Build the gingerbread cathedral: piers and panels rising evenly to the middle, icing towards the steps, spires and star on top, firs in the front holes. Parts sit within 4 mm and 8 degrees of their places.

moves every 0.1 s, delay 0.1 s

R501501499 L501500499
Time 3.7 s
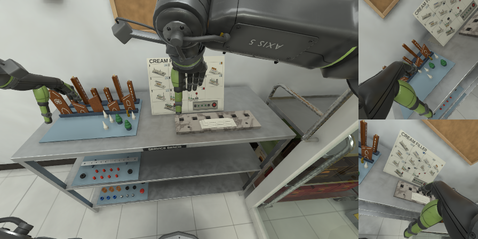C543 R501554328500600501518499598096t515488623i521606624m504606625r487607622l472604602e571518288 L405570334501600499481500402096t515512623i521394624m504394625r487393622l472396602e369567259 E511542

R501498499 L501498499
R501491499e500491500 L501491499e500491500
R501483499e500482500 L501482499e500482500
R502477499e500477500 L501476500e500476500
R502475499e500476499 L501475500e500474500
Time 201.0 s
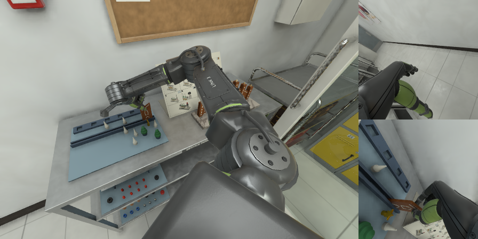C546 R452614380548584525454500589001t515534624i516556626m506544574r490540566l478539559e512548351 L377580170500600500599500490096t515512623i521394624m504394625r487393622l472396602e428587122 E448546

Rt500504500i500494499
Rt501503499m500500499
Rt501507497i501492496m500500497r500501498l500500498
Rt501509497r500500497l501500497
Rt501510497i502491497m500500497r500500497
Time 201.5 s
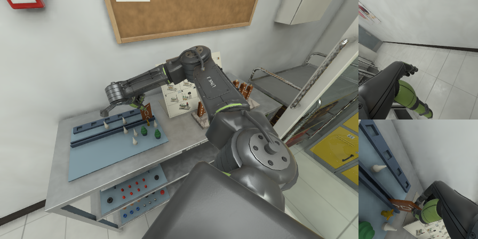C546 R452614380548584525454500589000t515535624i516554625m506544572r490540564l479539558e512548351 L377580170500600500599500490096t515512623i521394624m504394625r487393622l472396602e428587122 E448546

Rm500500497r500500497l501501497
Rm500500497r500500497
Rm500500497r500500497l500500498
R501500500m500500497r500500497l500500498
R501493500
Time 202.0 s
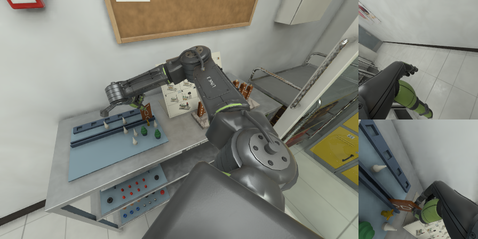C546 R452614380548584525454500589000t515535624i517554626m506544567r490540559l479540554e512548351 L377580170500600500599500490096t515512623i521394624m504394625r487393622l472396602e428587122 E448546

R501483500m500500497r500501498l500501498
R503475500
R509472501
R523472505m500501498r500501498l500501499e526485501
R538474508
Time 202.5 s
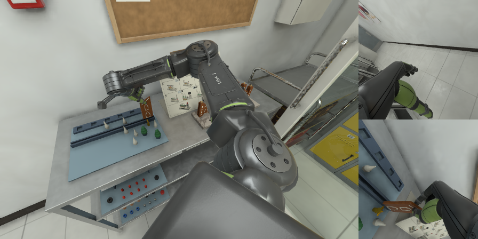C546 R457601381548584525454500589000t515536624i517554626m506544564r490541557l478541552e520542352 L377580170500600500599500490096t515512623i521394624m504394625r487393622l472396602e428587122 E448546

R546477509
R549480510r499502499
R549481511
R549481511
R549481510
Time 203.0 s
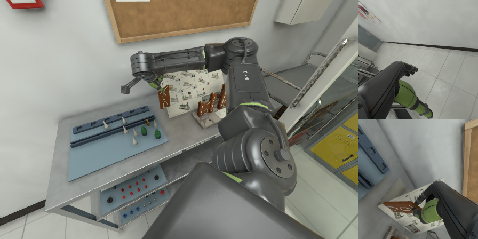C546 R483589386548584525454500589000t515536624i517554626m506545563r490543556l478542551e547543350 L377579170500600500599500490096t515512623i521394624m504394625r487393622l472396602e427587122 E448546

R549481510
R549481511
R549481511
R549480510
R549480510
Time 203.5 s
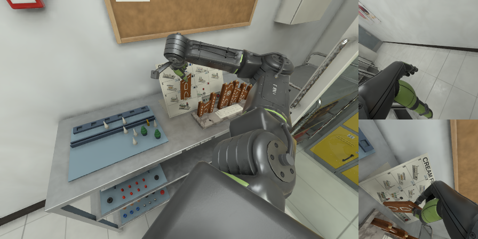C546 R510578392548584525454500589000t515536624i517554626m506545563r490543556l478542551e570552341 L377579170500600500599500490096t515512623i521394624m504394625r487393622l472396602e427587122 E448546

R548481510
R548481511
R548481511e516522485
R548481510e513521487
R545485510
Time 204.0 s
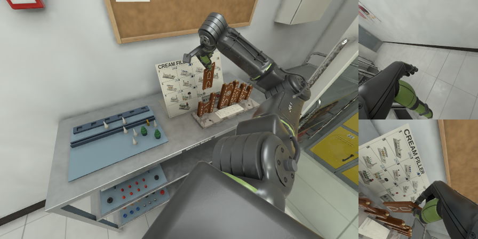C546 R536567398548584525454500589000t515536624i517554626m506545563r490543556l478542551e581564333 L377580170500600500599500490096t515512623i521394624m504394625r487393622l472396602e427587122 E448546

R541490509
R529499506t503509498
R516508504
R506507502
hold
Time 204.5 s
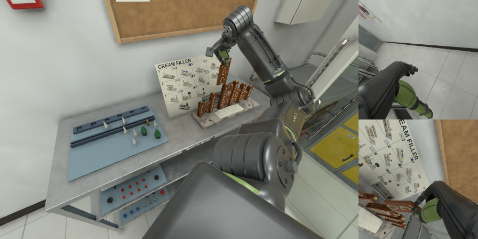C546 R550567401548584525454500589000t516536624i517554626m506545563r490543556l478542551e584568328 L377579170500600500599500490096t515512623i521394624m504394625r487393622l472396602e427587122 E448546

hold
hold
hold
hold
R499501500
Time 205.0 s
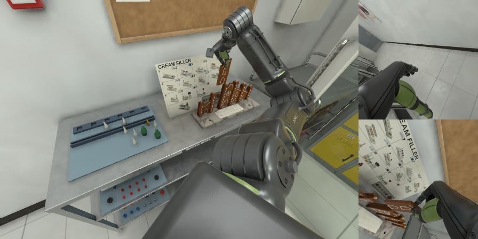C546 R550567401549584525454500589000t516536624i517554626m506545563r490543556l478542551e584568328 L377579170500600500599500490096t515512623i521394624m504394625r487393622l472396602e427587122 E448546

R498501500
hold
hold
hold
R501503500501500501500
R502506501503501501500
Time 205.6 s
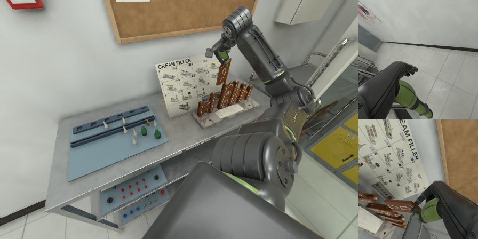C546 R550567401548584525454499589000t516536624i517554626m506545563r490543556l478542551e584568328 L377579170500600500599500490096t515512623i521394624m504394625r487393622l472396602e427587122 E448546

R502507501503501501500
R502506501
hold
R500502500
hold
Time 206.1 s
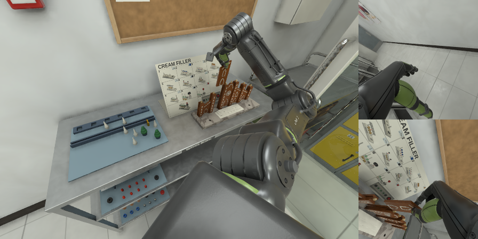C546 R550569402548584527455496589000t516536624i517554626m506545563r490543556l478542551e585570327 L377579170500600500599500490096t515512623i521394624m504394625r487393622l472396602e427587122 E448546

hold
R500502499501501501500
R501503498
R501505499
R500507500
R499508500
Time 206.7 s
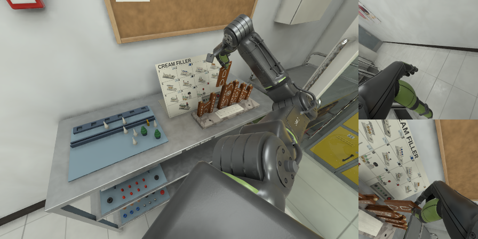C546 R551570401547584527456495590000t516536624i517554626m506545563r490543556l478542551e586571325 L377579170500600500599500490096t515512623i521394624m504394625r487393622l472396602e427587122 E448546

R499507500
R500505500
hold
hold
hold
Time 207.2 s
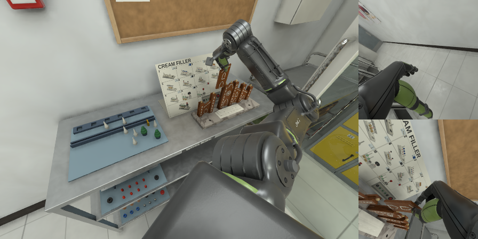C546 R551573401547584527456495590000t516536624i517554626m506545563r490543556l478542551e587572325 L377579170500600500599500490096t515512623i521394624m504394625r487393622l472396602e427587122 E448546

R499506500
R500511500
R500513499499499500500
R500512499e500508497
R499509500e500506498
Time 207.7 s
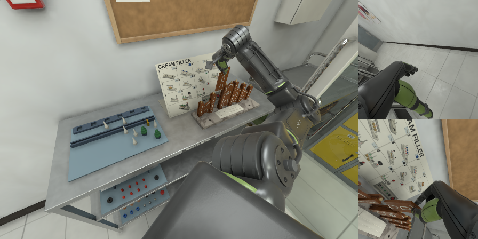C546 R551577401547584527455496589000t516536624i517554626m506545563r490543556l478542551e587574323 L377579170500600500599500490096t515512623i521394624m504394625r487393622l472396602e427587122 E448546

R499506500
R500506500
R500506500t501509497
R500507500
R500507500
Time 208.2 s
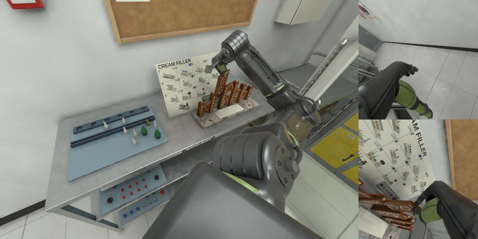C546 R551580401547584527455496589000t516536624i517554626m506545563r490543556l478542551e588575322 L377579170500600500599500490096t515512623i521394624m504394625r487393622l472396602e427587122 E448546

hold
R499502500
hold
hold
R500506500
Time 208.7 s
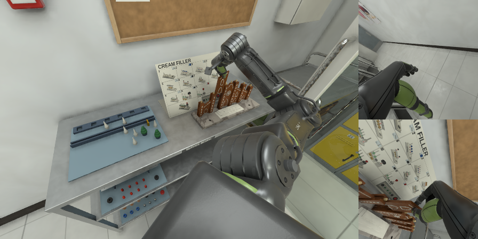C546 R551581401547584527455496589000t516536624i517554626m506545563r490543556l478542551e588575322 L377579170500600500599500490096t515512623i521394624m504394625r487393622l472396602e427587122 E448546

R500511500
R500518500501501500500
R500524500
R500528500e502510492
R500530500
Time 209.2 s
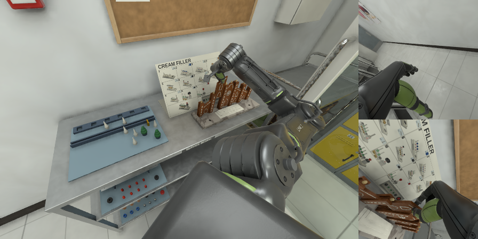C546 R551591401547584527456495590000t516536624i517554626m506545563r490543556l478542551e590578318 L377579170500600500599500490096t515512623i521394624m504394625r487393622l472396602e427587122 E448546

R499531500500500500500
R500530500
R500527500
R500524500e500508495
R500518500e500507496
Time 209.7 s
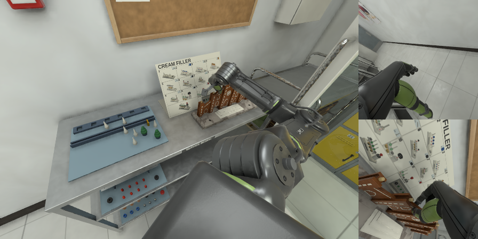C546 R551606401547584527456496590000t516536624i517554626m506545563r490543556l478542551e591581314 L377579170500600500599500490096t515512623i521394624m504394625r487393622l472396602e427587122 E448546

R500512500
R500508500
R500507500
R500506500
R500505500
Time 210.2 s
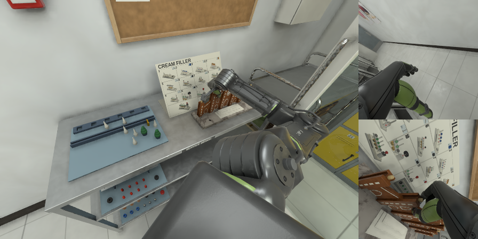C546 R551610401547584527456496590000t516536624i517554626m506545563r490543556l478542551e592581314 L377579170500600500599500490096t515512623i521394624m504394625r487393622l472396602e427587122 E448546

hold
hold
Rt501506498i500492497
Rt500502499i500497499
Rt500499500i500501500
Rt501497500i501504500
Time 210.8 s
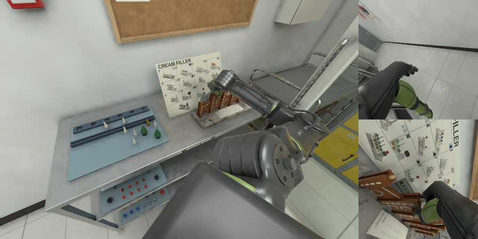C546 R551611401547584527456495590000t515535624i516554626m506545563r490543556l478542551e592581314 L377579170500600500599500490096t515512623i521394624m504394625r487393622l472396602e427587122 E448546

Rt500495500i500505500
Rt500490500i499513499m500499505r500498504l501498502
Rt499495500i498509499m500499504r500499503l500499503
R499501500t500499500i499505500m500499508r500498507l500498506
Rm500500505r500500504
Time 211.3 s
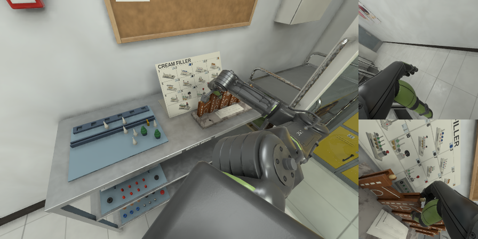C546 R551611401547584527456496590013t515527624i516566625m506544567r490542559l478540554e592582313 L377579170500600500599500490096t515512623i521394624m504394625r487393622l472396602e427587122 E448546

Rm500501504r500500502l500500503
Rm500500502r500500502l501500502
Rm500500502
Rm500500502r500500502
R500500500t500494500i500505499r500500502l500500501
R500492500
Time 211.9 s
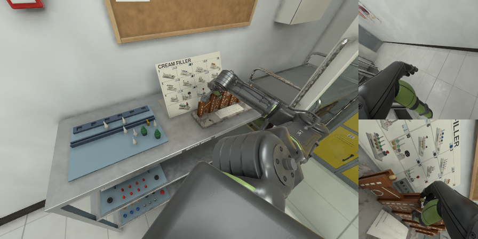C546 R551611401547584527456495590013t515527624i516567625m506544574r490541565l478539559e592581313 L377579170500600500599500490096t515512623i521394624m504394625r487393622l472396602e427587122 E448546

R499482500i499505500m500500501r500499501
R499470500r500499501e497495507
R499462500l501500500e496493510
R496463499e495492512
R490472496e495492512
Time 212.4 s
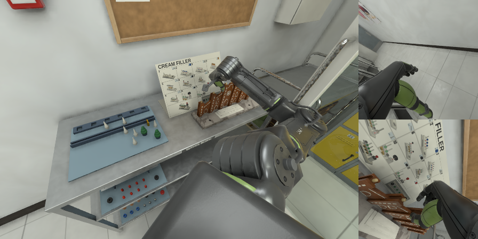C546 R550594401547584527456495590020t515522624i515572625m506544574r490540566l479539560e590578317 L377579170500600500599500490096t515512623i521394624m504394625r487393622l472396602e427587122 E448546

R478484492499498501500e494492512
R465496488499495502500e493493512
R457504484498491503500
R455508483497488504500
R458509484495485506500
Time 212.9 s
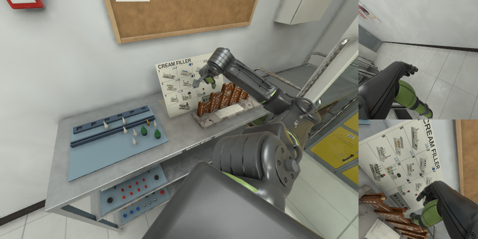C546 R532591394540587531445496584020t515522624i515572625m506544574r490540566l479539560e587574323 L377579170500600500599500490096t515512623i521394624m504394625r487393622l472396602e427587122 E448546

R460509485494483506500
R462508486494483506500e495499506
R463508487494484506500
R463507488494483506500
R464508487494483505500
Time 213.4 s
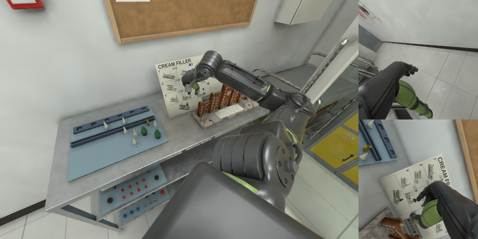C546 R510596387521593530422497563020t515522624i515572625m506544574r490540566l479539560e585571327 L377580170500600500599500490096t515512623i521394624m504394625r487393622l472396602e427587122 E448546

R463508487493483504500
R463508488493483504500
R463507488493484504500
R464508488493484503500
R463507488492483503500
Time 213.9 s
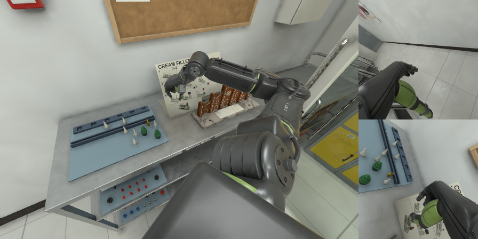C546 R489600379506597522406498535020t515522624i515572625m506544574r490540566l479539560e578562335 L377580170500600500599500490096t515512623i521394624m504394625r487393622l472396602e427587122 E448546

R462508488492483502500
R462508488492483502500
R462508488492484502500e470480519
R462507488492484501500e466483518
R462508487492483500500e462486517
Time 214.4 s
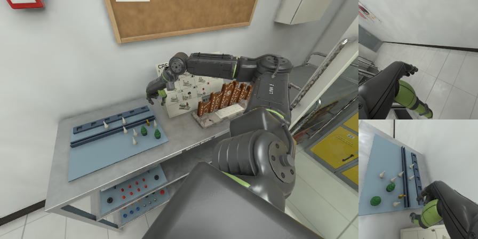C546 R468603372500600507400500504020t515522624i515572625m506544574r490540566l479539560e562549345 L377579170500600500599500490096t515512623i521394624m504394625r487393622l472396602e427587122 E448546

R462507488493483500500
R462508488493483499500
R461509488492484499500
R460511487492484499500
R459515486493484498500
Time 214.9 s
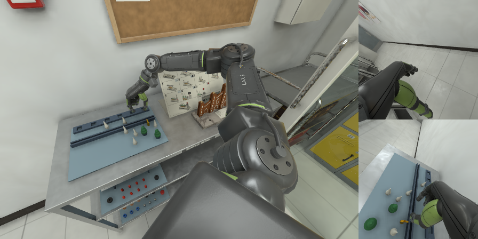C546 R447608365502600493404500473020t515522624i515572625m506544574r490540566l479539560e536546352 L377579170500600500599500490096t515512623i521394624m504394625r487393622l472396602e427587122 E448546

R457519486494486498500
R462525487496490498500e449511498
R471528490498493499500
R484525494
R494520498500499500500
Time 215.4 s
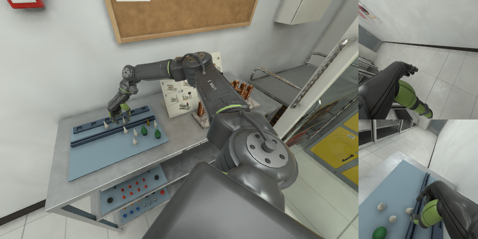C546 R429620358508599486410501456020t515522624i515572625m506544574r490540566l479539560e512553352 L377579170500600500599500490096t515512623i521394624m504394625r487393622l472396602e428587122 E448546

R499511500
hold
hold
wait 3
R502501500
hold
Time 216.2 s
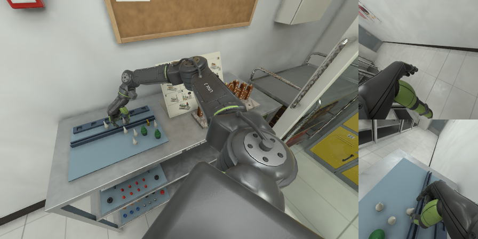C546 R428623358508599487410501456020t515522624i515572625m506544574r490540566l479539560e511555351 L377579170500600500599500490096t515512623i521394624m504394625r487393622l472396602e427587122 E448546

R502500500
hold
hold
R499510500
R498520501
